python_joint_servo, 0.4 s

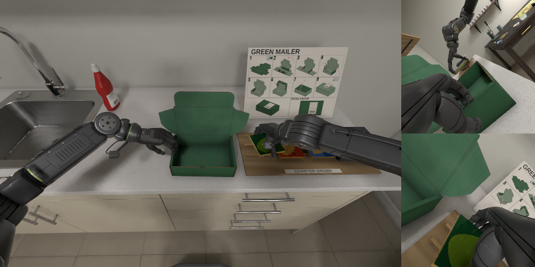R joints 73 65 -86 123 43 -60 61, 500 -218 990, 5 1 -100, 99 15 6, 81, tips -5 -16 98, 19 84 103, 3 85 103, -12 85 100, -24 98 78. L joints 42 50 -49 99 111 -59 -66, 475 114 977, 6 -38 -92, 0 92 -38, 29, tips 12 -19 105, 18 -59 105, 4 -62 106, -10 -60 102, -23 -62 92. Torso joints 780. Base. Head 0 48. Camera 132 -1 1449, 67 0 -74, 0 -100 0
right.servo_j([1.280, 1.142, -1.507, 2.153, 0.759, -1.053, 1.059])
right.gripper.move(0.081)
right.move_thumb(-0.005, -0.016, 0.098)
right.move_index(0.019, 0.084, 0.103)
right.move_middle(0.003, 0.085, 0.103)
right.move_ring(-0.012, 0.085, 0.100)
right.move_little(-0.024, 0.098, 0.078)
left.servo_j([0.734, 0.864, -0.859, 1.735, 1.942, -1.025, -1.144])
left.gripper.move(0.029)
left.move_thumb(0.012, -0.019, 0.105)
left.move_index(0.018, -0.059, 0.105)
left.move_middle(0.004, -0.062, 0.106)
left.move_ring(-0.010, -0.060, 0.102)
left.move_little(-0.023, -0.062, 0.092)
torso.move(0.780)
base.move(0.000, 0.000, 0.000)
head.move(0.000, 0.832)

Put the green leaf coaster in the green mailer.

right.servo_j([1.325, 1.282, -1.511, 2.269, 1.023, -0.871, 0.615])
right.gripper.move(0.072)
right.move_thumb(-0.005, -0.006, 0.101)
right.move_index(0.019, 0.077, 0.104)
right.move_middle(0.003, 0.081, 0.104)
right.move_ring(-0.012, 0.080, 0.101)
right.move_little(-0.024, 0.099, 0.077)
left.servo_j([0.732, 0.863, -0.864, 1.732, 1.934, -1.024, -1.145])
left.gripper.move(0.026)
left.move_index(0.018, -0.058, 0.105)
left.move_middle(0.003, -0.058, 0.105)
